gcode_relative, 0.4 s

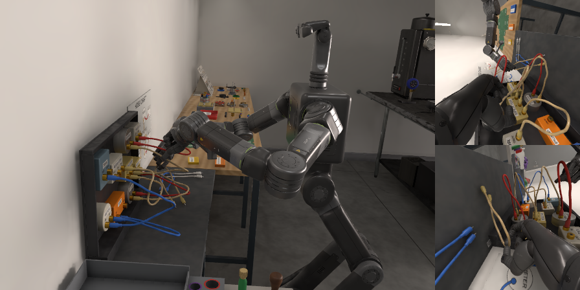R 605 -88 927, 63 14 -76, -18 98 3, 0, tips 18 37 106, 21 52 108, 7 44 63, -10 41 57, -22 41 52. L 520 218 1083, 71 -13 -69, 17 98 0, 13, tips 18 -27 106, 17 -67 107, 6 -43 75, -10 -41 66, -22 -39 59. Base. Camera 317 1442 1513, 2 -96 -29, -100 -4 4

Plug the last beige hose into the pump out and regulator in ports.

T1 G91 G1 X-26.8 Y15.2 Z53.8 A1.1 B5.9 C-11.7 S0.0
T1 M100 (ring) 0.3 1.7 -0.7
T1 M100 (little) -0.5 1.4 -1.4
T2 G91 G1 X0.0 Y0.0 Z0.0 A0.0 B0.0 C0.0 S12.8
